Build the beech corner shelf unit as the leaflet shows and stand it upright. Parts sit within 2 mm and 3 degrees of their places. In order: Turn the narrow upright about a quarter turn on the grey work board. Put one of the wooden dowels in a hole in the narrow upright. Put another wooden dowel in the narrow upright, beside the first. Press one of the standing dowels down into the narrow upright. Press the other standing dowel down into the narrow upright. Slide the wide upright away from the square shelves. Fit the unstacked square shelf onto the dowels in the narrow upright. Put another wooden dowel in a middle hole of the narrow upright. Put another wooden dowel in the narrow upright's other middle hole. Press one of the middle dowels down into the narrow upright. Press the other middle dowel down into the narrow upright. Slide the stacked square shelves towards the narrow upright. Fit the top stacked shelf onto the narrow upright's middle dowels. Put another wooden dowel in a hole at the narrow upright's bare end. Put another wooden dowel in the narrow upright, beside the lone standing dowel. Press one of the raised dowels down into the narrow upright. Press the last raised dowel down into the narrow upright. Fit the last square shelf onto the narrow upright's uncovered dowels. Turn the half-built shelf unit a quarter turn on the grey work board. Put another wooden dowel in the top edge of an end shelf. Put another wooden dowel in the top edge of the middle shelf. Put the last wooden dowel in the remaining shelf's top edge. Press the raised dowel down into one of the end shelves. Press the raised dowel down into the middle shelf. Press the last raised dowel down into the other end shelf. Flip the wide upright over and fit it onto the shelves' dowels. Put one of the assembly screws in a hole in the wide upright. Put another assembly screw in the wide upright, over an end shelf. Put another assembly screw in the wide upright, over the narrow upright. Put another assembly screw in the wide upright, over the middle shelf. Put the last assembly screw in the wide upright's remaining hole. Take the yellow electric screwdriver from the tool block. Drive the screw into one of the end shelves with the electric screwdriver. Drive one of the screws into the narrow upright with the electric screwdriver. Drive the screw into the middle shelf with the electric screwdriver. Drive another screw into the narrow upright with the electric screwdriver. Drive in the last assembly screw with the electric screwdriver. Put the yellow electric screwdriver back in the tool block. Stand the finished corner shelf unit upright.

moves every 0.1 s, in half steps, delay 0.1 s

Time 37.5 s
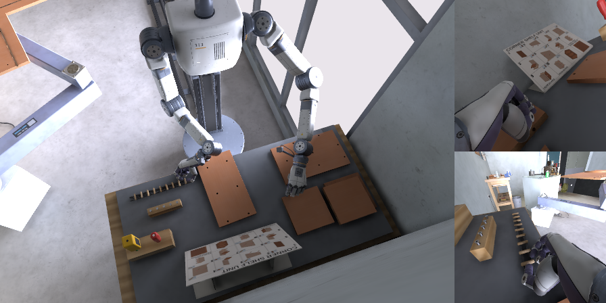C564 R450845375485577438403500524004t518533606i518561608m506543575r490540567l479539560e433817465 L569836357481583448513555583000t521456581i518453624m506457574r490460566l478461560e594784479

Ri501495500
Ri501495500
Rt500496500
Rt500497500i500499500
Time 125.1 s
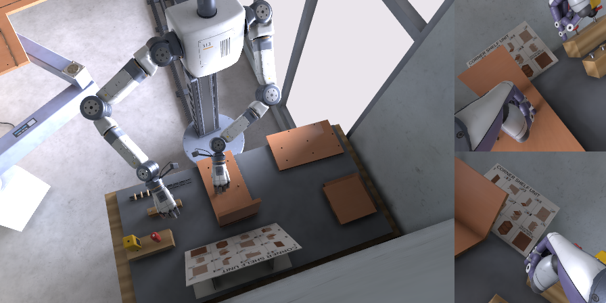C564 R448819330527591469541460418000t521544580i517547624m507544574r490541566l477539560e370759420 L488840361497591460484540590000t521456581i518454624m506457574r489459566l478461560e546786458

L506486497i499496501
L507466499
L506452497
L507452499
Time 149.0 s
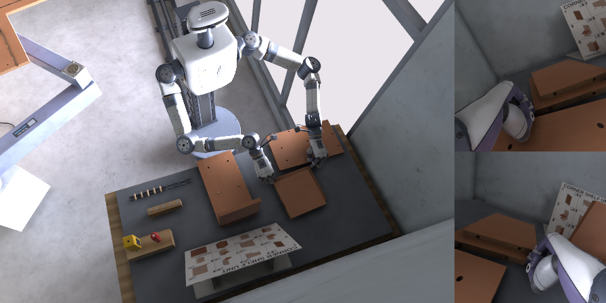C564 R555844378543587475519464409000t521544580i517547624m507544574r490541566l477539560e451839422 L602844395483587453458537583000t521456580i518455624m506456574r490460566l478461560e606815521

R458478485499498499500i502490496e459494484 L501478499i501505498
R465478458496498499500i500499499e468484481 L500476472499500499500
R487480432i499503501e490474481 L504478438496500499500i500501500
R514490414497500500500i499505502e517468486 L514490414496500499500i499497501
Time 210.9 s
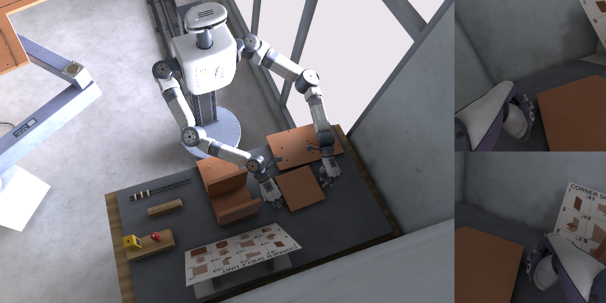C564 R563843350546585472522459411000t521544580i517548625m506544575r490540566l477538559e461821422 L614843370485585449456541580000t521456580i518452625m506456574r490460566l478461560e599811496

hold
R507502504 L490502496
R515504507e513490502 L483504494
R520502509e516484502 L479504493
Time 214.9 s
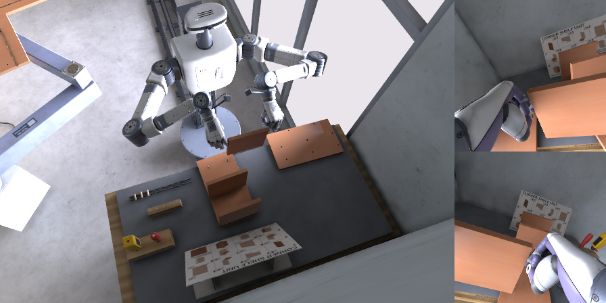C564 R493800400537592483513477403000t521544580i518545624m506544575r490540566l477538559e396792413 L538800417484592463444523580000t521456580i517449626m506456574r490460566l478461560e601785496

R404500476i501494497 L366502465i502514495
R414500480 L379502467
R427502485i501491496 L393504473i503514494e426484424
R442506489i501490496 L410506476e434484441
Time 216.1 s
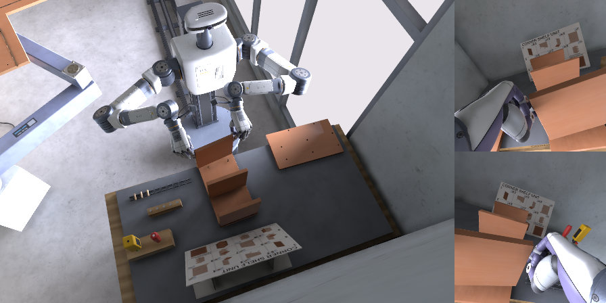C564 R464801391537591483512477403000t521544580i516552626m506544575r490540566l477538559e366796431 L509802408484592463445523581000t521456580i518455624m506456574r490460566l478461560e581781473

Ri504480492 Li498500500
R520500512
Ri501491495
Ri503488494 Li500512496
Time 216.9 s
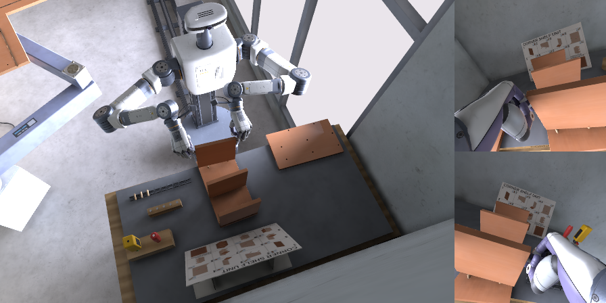C564 R464801391537592484513477403000t521543580i518542622m506544575r490540566l477538559e366796431 L509802408484592463444523580000t521456580i516445626m506456574r490460566l478461560e580781472

Ri502493496 Li502516494
Ri501494497 Li503517494
Li502513495
hold
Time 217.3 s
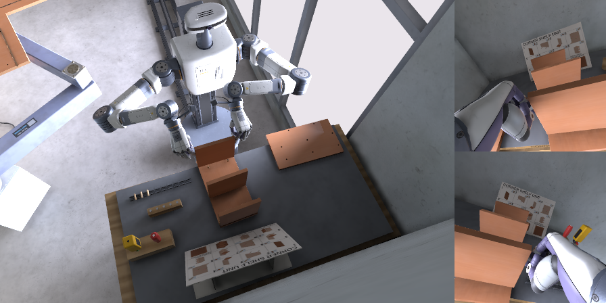C564 R464801391537592483513477403000t521544580i517547624m506544575r490540566l477538559e366796431 L509802408484592463444523580000t521456580i517453624m506456574r490460566l478461560e580781473

Ri501490496
Ri501490496
Ri501490496
hold
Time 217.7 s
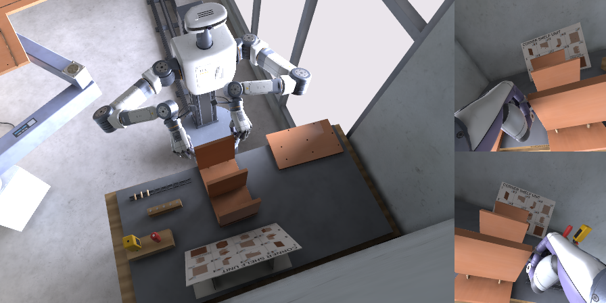C564 R464801391537591484513478403000t521544580i517548625m506544575r490540566l477538559e366796431 L509802408484592463445523580000t521456580i517454624m506456574r490460566l478461560e580781473

hold
hold
R517502512i501491497 L482498501
R515504513 L482500501
R517506514 L483502503i501508497
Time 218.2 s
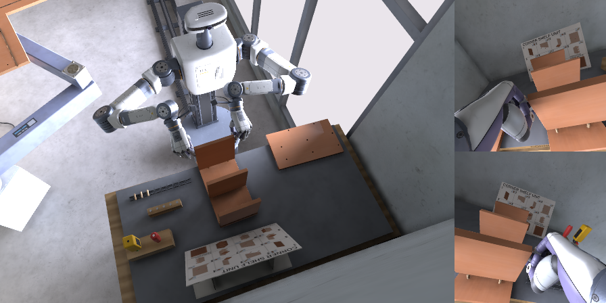C564 R464802391537591484513478403000t521544580i517548625m506544575r490540566l477538559e366796431 L509802408484592463445523580000t521456580i517454624m506456574r490460566l478461560e581781473

R517508514 L483504503
Ri502488495 L483502503
R517504512 L483502503i501507497
Ri502487495
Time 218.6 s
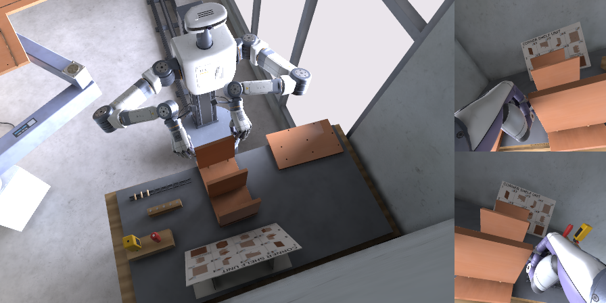C564 R464803392537591484512478403000t521544580i517550625m506544575r490540566l477538559e366796431 L509803409484592463445523580000t521456580i517453624m506456574r490460566l478461560e581781473

Ri502488495 Li500507497
Li501507497
Ri502488495
hold
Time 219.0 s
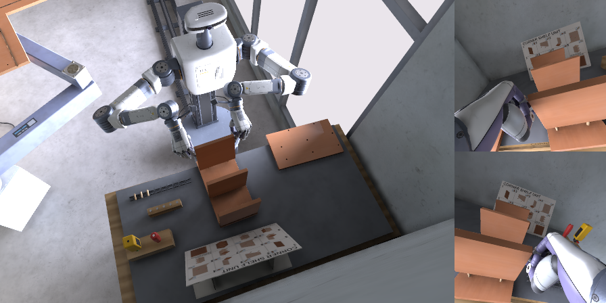C564 R464803392537592484512478403000t521544580i517546624m506544575r490540566l477538559e366796431 L509803409484592463445523580000t521456580i517453624m506456574r490460566l478461560e581781473

hold
hold
R517500509i502487495 L483498494
R517498506 L485496493
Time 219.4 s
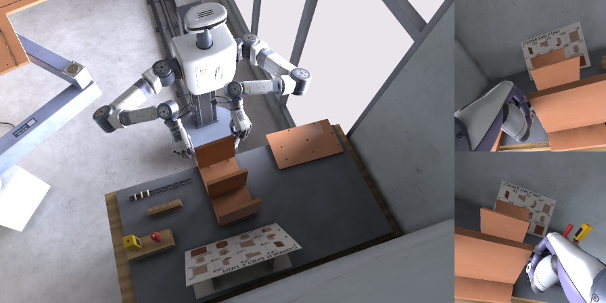C564 R464803392537591484512478403000t521544580i517550625m506544575r490540566l477538559e366796431 L509803409484592463445523580000t521456580i517454624m506456574r490460566l478461560e581781473

R518498505 L486496491i500506497
R520498503 L486496491i500505497
R518498505 L485498493i500505498
R517498506 L483498494i500504498
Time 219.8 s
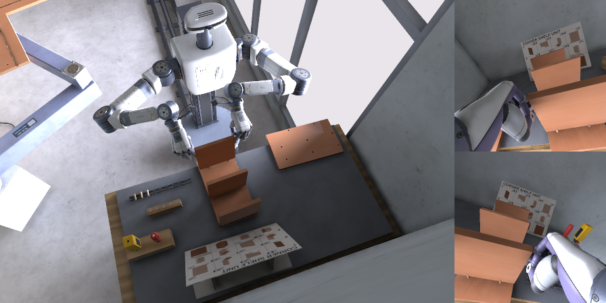C564 R464803390537592484512478403000t521544580i517547624m506544575r490540566l477538559e366797431 L510803408484592463445523580000t521456580i517454624m506456574r490460566l478461560e581781473

Li499503498
L483498497i499503498
Li499502498
Li499502499
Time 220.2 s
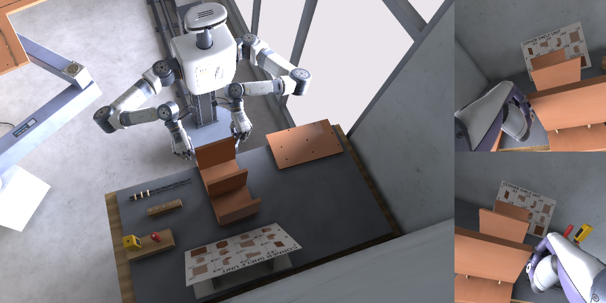C564 R464803390537592484513478403000t521544580i517547624m506544575r490540566l477538559e366797431 L510803408484592463445523580000t521456580i517452624m506456574r490460566l478461560e581782473

Ri502490496 Li498501499
hold
Ri502491496 L483498500
R517500512 L483498503i499503498
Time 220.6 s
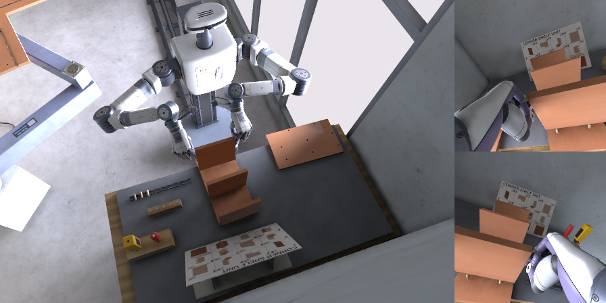C564 R464803390537592484513478403000t521544580i517547624m506544575r490540566l477538559e366797431 L510803407484592463445523580000t521456580i517450625m506456574r490460566l478461560e581782473

R515500513i501491496 L480498505i499503498
L480498505
R515498513i502489495 L482498504
Ri502488495 L483498503
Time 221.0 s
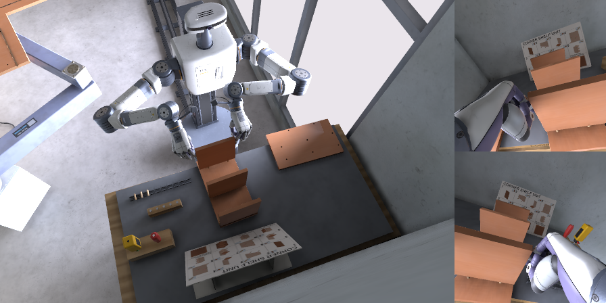C564 R464803391537592484513478403000t521544580i517549625m506544575r490540566l477538559e366797431 L509803409484592463445523580000t521456580i517450625m506456574r490460566l478461560e581782473

Li499503498
R515498510i502489496 Li499503498
Ri502487495 Li499503498
Li499503498
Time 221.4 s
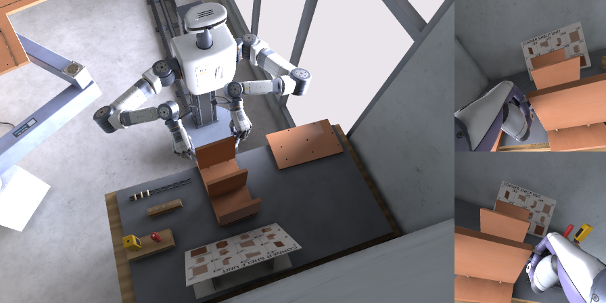C564 R464803391537592484513478403000t521544580i517549625m506544575r490540566l477538559e366797431 L509803409484592463445523580000t521456580i517449625m506456574r490460566l478461560e581782473

Li499503498
Li499503498
hold
hold
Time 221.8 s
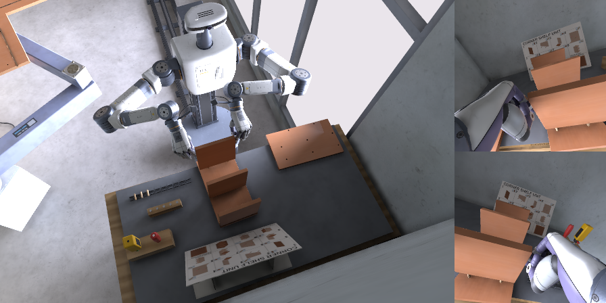C564 R464803391537591484513478403000t521544580i517547624m506544575r490540566l477538559e366797431 L509803409484592463444523580000t521456580i516449625m506456574r490460566l478461560e581782473

Ri502490496 Li499504498
Li499504498
Ri502491496
L482498501
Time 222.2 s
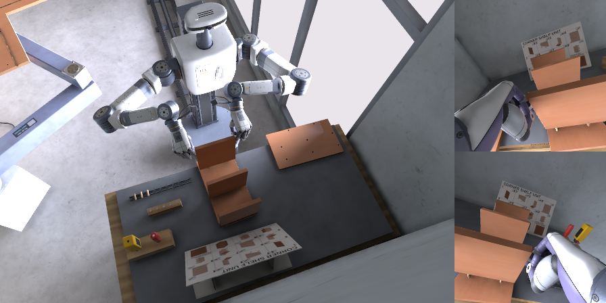C564 R464803391537592484513478403000t521544580i517546624m506544575r490540566l477538559e366797431 L509803409484592463444523580000t521456580i516448626m506456574r490460566l478461560e581782473

Ri501492496 L480498503i499505498
R514498509i501492496 L480498503
L480498503
R513500510i501491496 L480496503
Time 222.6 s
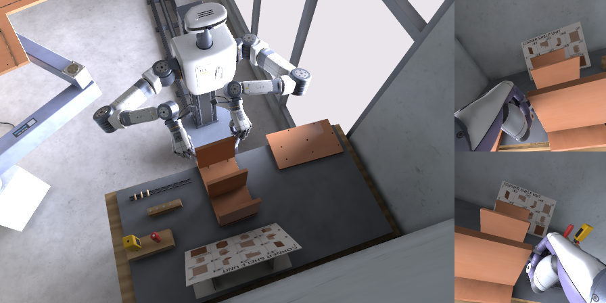C564 R464803391537591484513478403000t521544580i517549625m506544575r490540566l477538559e366797431 L509803410484592463445523580000t521456580i517449625m506456574r490460566l478461560e581782473

Ri501492497
Ri501492497 Li499504498
hold
Ri501489496
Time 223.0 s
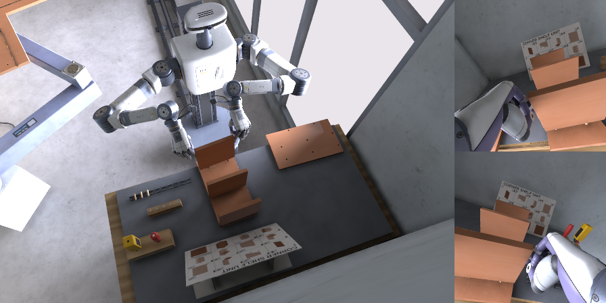C564 R464803391537591484513478403000t521544580i516552626m506544575r490540566l477538559e366797431 L508803410484592463445523580000t521456580i517450625m506456574r490460566l478461560e580781472

Ri502488496
hold
R514498509i502485495 L487500496i499503498
R517498509i503483493 L489500491
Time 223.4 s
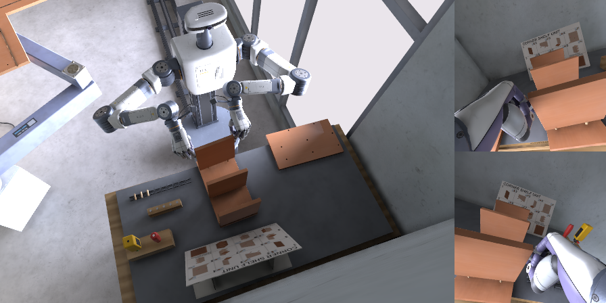C564 R464803391537591484512478403000t521544580i517551625m506544575r490540566l477538559e366797431 L509803410484592463445523580000t521456580i517450625m506456574r490460566l478461560e580781472

R517498509 Li499503498
Ri503484493 Li499503498
R515500510 L483500497i499503498
R515502510 L482502498i499503498
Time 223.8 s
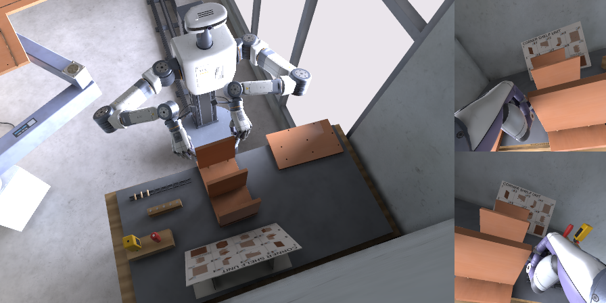C564 R464803391537592483512478403000t521544580i517547624m506544575r490540566l477538559e366797431 L509803409484592463445523580000t521456580i517450625m506456574r490460566l478461560e581782473

R515504510i503486494 Li499502499
R515504510 L484504498
R517506509i503487494 L483506497
R517506506 L485506496
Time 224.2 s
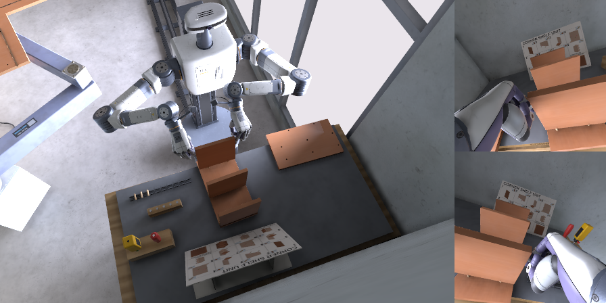C564 R464804391537591484513477403000t521544580i518544623m506544575r490540566l477538559e366797431 L509805409484592463445523580000t521456580i516448626m506456574r490460566l478461560e581782473

R517506503i503488494 L485504493
R520506500i503488494 L486506491i500505498
R520508500i502490495 L487508490
R521508502i502492496 L487510490i500505498
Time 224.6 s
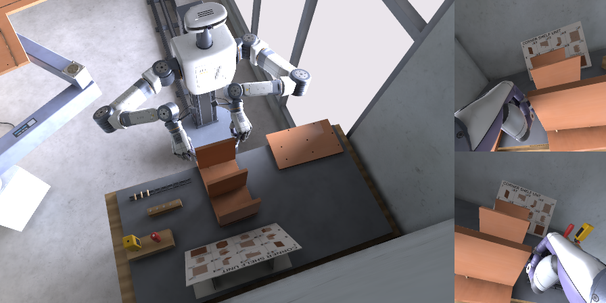C564 R464805390537591483513477403000t521544580i518542622m506544575r490540566l477538559e366797431 L510805408484591462445523580000t521456580i516448626m506456574r490460566l478461560e581783473

R521508505i501494497 L486510491i500505498
Ri501495498
Ri501495498 Li500505498
hold
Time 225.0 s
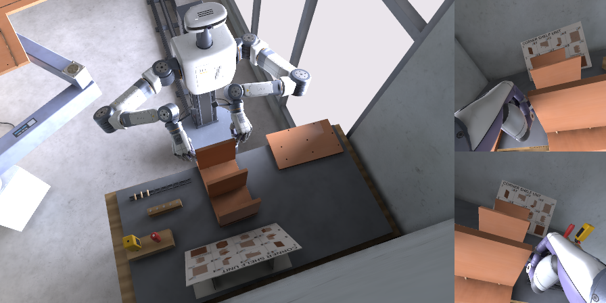C564 R465805389537591483513477403000t521544580i517547624m506544575r490540566l477538559e366798431 L510805407484591462445523580000t521456580i517450625m506456574r490460566l478461560e581783473

Ri501492497
Li499503498
Li499502499
Ri501493497
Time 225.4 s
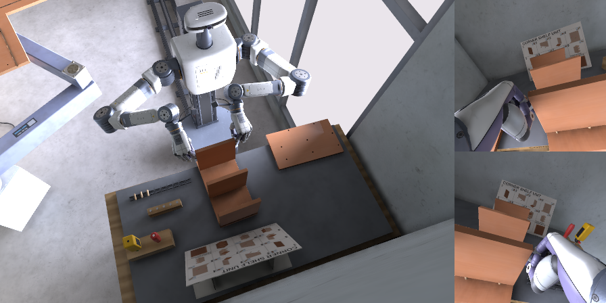C564 R465805389537591483512477403000t521544580i517547624m506544575r490540566l477538559e366798431 L510805407484591462445523580000t521456580i517451625m506456574r490460566l478461560e581783473

hold
hold
Ri501493497 Li499502499
Ri501493497
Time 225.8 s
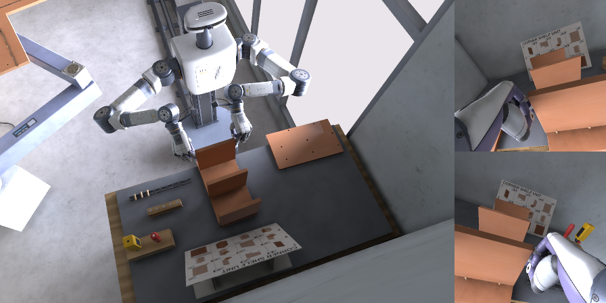C564 R465805389537591483513477403000t521544580i517546624m506544575r490540566l477538559e366798431 L510805407484591462445523580000t521456580i517450625m506456574r490460566l478461560e581783473

Li499501499
Ri501493497
hold
hold
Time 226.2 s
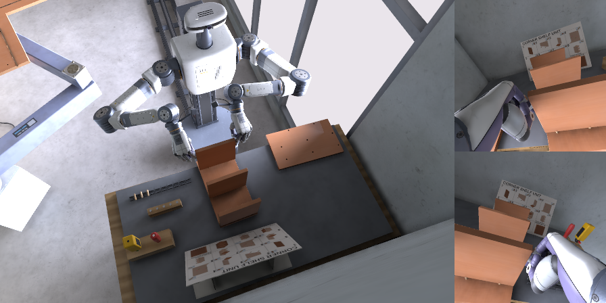C564 R465805389537591483513477403000t521544580i518545624m506544575r490540566l477538559e366798431 L510805407484591462445523580000t521456580i517449625m506456574r490460566l478461560e581783473

hold
hold
R518494507i501494497 L486498497
R518486507 L486490497
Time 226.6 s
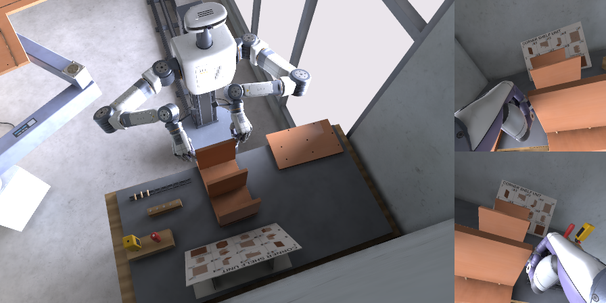C564 R465805389537591484513478403000t521544580i518545624m506544575r490540566l477538559e366798431 L510805407484591463445523580000t521456580i517449625m506456574r490460566l478461560e581783473

R520486506i500497498 L484492498
L483496503
Ri501495497
R514502509i500495498 L483500503i500504498
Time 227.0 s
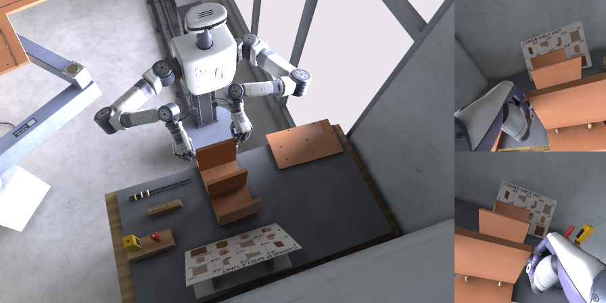C564 R465803389537591484513478403000t521544580i517546624m506544575r490540566l477538559e367797430 L510804407484592463445523580000t521456580i516448626m506456574r490460566l478461560e581783472

R515504507i500496498 L483502500
R515506507 L484504498i500505498
R517506509i500497498 L484506498i500505498e493496496
R517506509i500498498 L486506497i500505498
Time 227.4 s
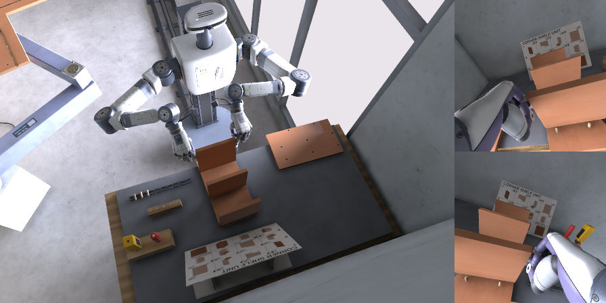C564 R465804389537591484513478403000t521544580i517547624m506544575r490540566l477538559e367797430 L510805407484592463445523580000t521456580i516448626m506456574r490460566l478461560e581783473

R517506506i500498499 L486504494i500505498
R515508504i500499499 L486504494
R517506503i499499499 L486504494i500505498
R517504506i499500499 L486504494i500505498
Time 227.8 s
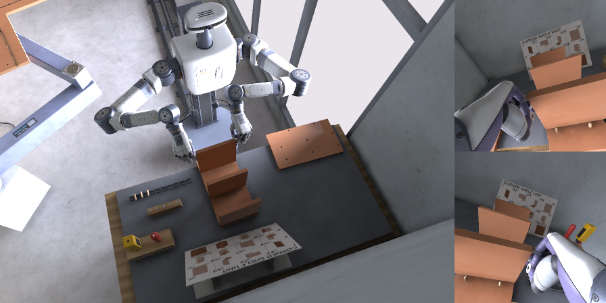C564 R465806388537591484513478403000t521544580i517549625m506544575r490540566l477538559e367798430 L510806407484592463445523580000t521456580i517449625m506456574r490460566l478461560e581783473

Li500505498
Ri499499499
Li500504498
hold
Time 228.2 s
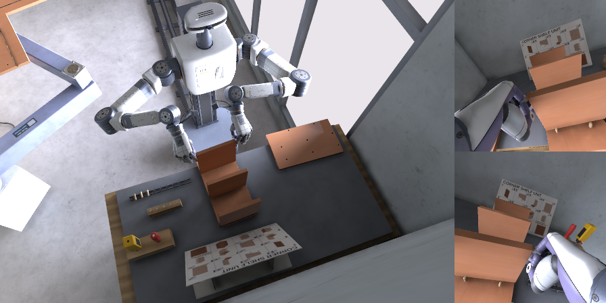C564 R466806388537591484513478403000t521544580i516552626m506544575r490540566l477538559e367798430 L510807406484592463445523580000t521456580i517451625m506456574r490460566l478461560e581783473

Ri500496498
Li500503498
R514498509 Li500502499
R514494509i500495498 L484492498
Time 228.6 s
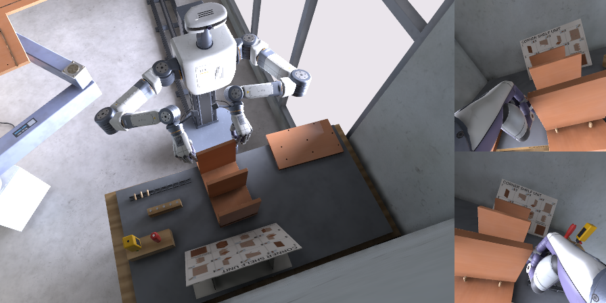C564 R466806388537591484513478403000t521544580i516552626m506544575r490540566l477538559e367798430 L510807406484592463445523580000t521456580i517451625m506456574r490460566l478461560e581783473

R514488509i500495498 L484486498
R514486509i500495498 L486484497
R514486509 L486484500i499502499
R514488509i500494498 L486486500i499501499
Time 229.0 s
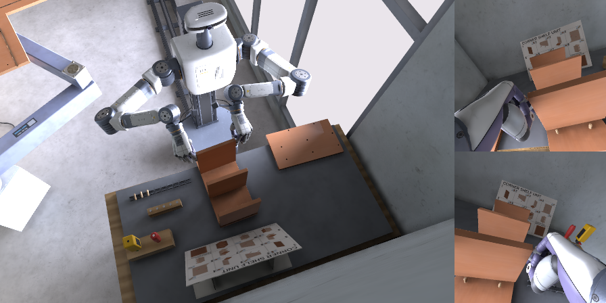C564 R466804388537591484513478403000t521544580i516552626m506544575r490540566l477538559e368797430 L510805406484592463445523580000t521456580i517451625m506456574r490460566l478461560e581782473

R514490512 L484490501
R510496524 L483492508
R505498537 L480494517
R505498531i501494497 L480494514i499501499
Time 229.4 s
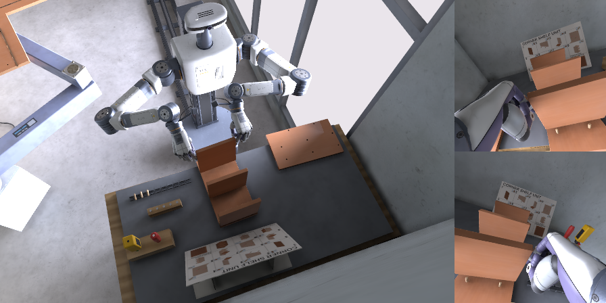C564 R465803390537591484513478403000t521544580i516552626m506544575r490540566l477538559e367797430 L509803408484592463445523580000t521456580i517449625m506456574r490460566l478461560e581782473

R510498519
hold
Ri500495498 L484498498i500503499
hold
